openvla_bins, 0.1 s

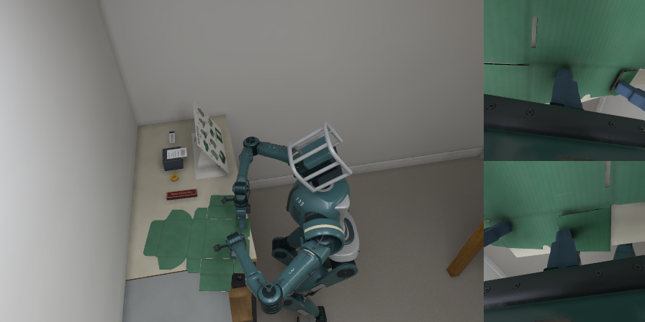R -1 317 1728, 3 91 42, 4 -42 91, 0. L -22 414 1647, 3 40 92, 3 -92 40, 0. Base. Camera 1464, -4 -71 -70

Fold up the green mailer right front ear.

128 135 126 132 128 127 0 128 128 128 128 128 128 0 128 128 128
